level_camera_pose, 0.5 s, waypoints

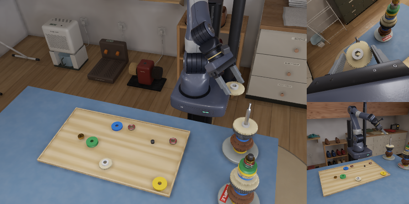R 256 696 821, 49 70 -51, -72 0 -70, 74. Base. Camera 1017, -4 68 73, 100 6 0
R564674455549570449428500430074 B500500500

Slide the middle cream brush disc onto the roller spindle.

R577682442550570449429499430064
